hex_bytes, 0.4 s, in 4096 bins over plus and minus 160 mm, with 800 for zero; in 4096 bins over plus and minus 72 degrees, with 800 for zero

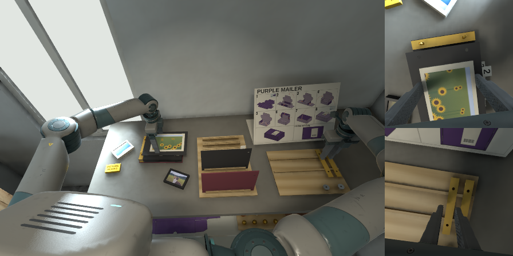R 574 839 548, -1 100 0, 100 1 3, 26. L -227 826 668, 0 100 0, 4 0 100, 114. Base. Camera 907, -5 74 67, 100 6 0

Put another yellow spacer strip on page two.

7FD80C831800800800CCC800800800800800800364800800800
